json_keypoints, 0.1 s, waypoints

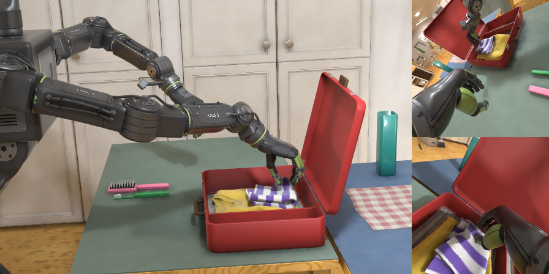R 699 -33 81, 9 1 -100, 99 7 10, 17, tips 15 34 124, 21 66 125, 4 66 125, -13 63 121, -28 65 109. L 457 256 145, 8 -1 -100, -75 66 -6, 30, tips 15 -24 124, 21 -69 125, 4 -70 125, -12 -70 122, -28 -72 109. Base. Camera 456 -1635 672, 2 96 -28, 100 -4 -5
{"right": {"points": [687.5, -34.8, 200.7, 680.4, -34.6, 79.5, 717.2, -32.0, 83.0], "thumb": [15.2, 33.8, 123.8], "index": [20.7, 66.1, 125.3], "middle": [4.1, 65.5, 125.1], "ring": [-12.6, 62.7, 121.4], "little": [-27.6, 64.6, 109.0]}, "left": {"points": [447.6, 257.1, 264.4, 438.0, 272.9, 143.2, 475.5, 239.6, 146.3], "thumb": [15.1, -24.2, 124.2], "index": [20.9, -69.2, 125.3], "middle": [3.8, -69.6, 125.2], "ring": [-12.4, -69.9, 121.6], "little": [-27.8, -71.7, 109.3]}, "base": [0.0, 0.0, 0.000]}

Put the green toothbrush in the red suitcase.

{"right": {"points": [689.4, -34.8, 212.5, 678.4, -34.8, 91.2, 720.4, -32.0, 94.7], "thumb": [15.2, 25.8, 123.8], "index": [20.7, 67.1, 125.3], "middle": [4.1, 67.5, 125.1], "ring": [-12.6, 67.7, 121.4], "little": [-27.6, 69.6, 109.0]}, "left": {"points": [447.4, 257.0, 264.5, 437.7, 272.9, 143.3, 475.4, 239.5, 146.4], "thumb": [15.0, -23.3, 124.3], "index": [20.8, -69.9, 125.4], "middle": [3.8, -69.9, 125.7], "ring": [-12.0, -69.5, 121.2], "little": [-27.0, -72.1, 108.9]}, "base": [-0.2, 0.1, 0.000]}
